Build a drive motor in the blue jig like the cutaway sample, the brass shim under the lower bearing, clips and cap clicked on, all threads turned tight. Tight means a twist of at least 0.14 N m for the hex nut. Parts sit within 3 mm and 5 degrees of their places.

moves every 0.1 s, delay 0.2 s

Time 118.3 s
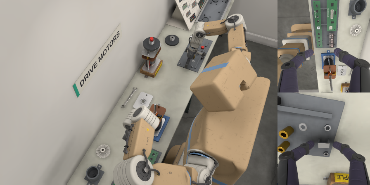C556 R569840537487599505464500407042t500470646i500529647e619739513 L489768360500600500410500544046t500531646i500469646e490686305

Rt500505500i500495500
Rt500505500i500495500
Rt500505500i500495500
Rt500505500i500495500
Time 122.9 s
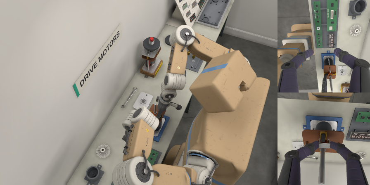C556 R518800420488599506457501410019t500484645i500519646e541706461 L489768360500600500410500544046t500531646i500469646e490686305

hold
R502500501
R502506501500501501500
R503513502500502501500
R503514502500502500500
R502510501
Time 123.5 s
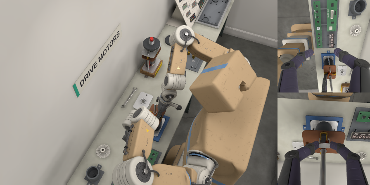C556 R518803421487599507456500410019t500484645i500519646e541708461 L489768360500600500410500544046t500531646i500469646e490686305

R501508500
R501509501
R502509501e498504500
R502509501
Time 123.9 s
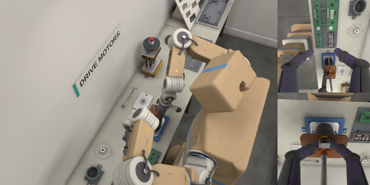C556 R518808421488599507455500411019t500484645i500519646e539712460 L489768360500600500410500544046t500531646i500469646e490686305

R502511501
R502514501
R502513501i500451466
R503513501
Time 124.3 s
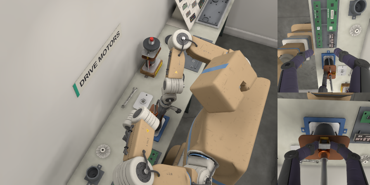C556 R518809421486599507455500411018t500483644i500518645e539712460 L489768360500600500410500544046t500531646i500469646e490686305

hold
R503512501
Ri500452469
hold
R503511501
R503507501
R503502501
R503498501
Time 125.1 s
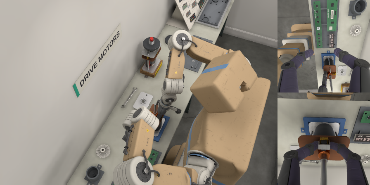C556 R518810421487599507455500411018t500483644i500518644e539712460 L489768360500600500410500544046t500531646i500469646e490686306

R503495501
R503495501500500500500i500452467
hold
Ri500451465
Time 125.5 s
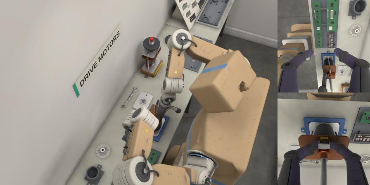C556 R518808421487599506455500411019t500483644i500519646e539711460 L488768360500600500410500544046t500531646i500469646e490686305

hold
Rt500527486i500458475
Rt500511496i500482494
Rt500499500i500501500
Rt500497500i500503500
Rt500495500i500504500
